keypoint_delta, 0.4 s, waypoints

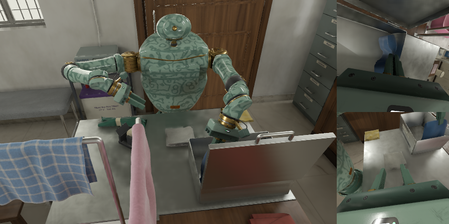R -135 573 847, 82 57 -5, 3 -14 -99, 40. L 136 609 571, -37 88 -30, -91 -41 -9, 3. Base. Camera 769, -2 59 81, 100 3 0

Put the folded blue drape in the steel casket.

R500500500 L602584509489494499497500500 B500500500
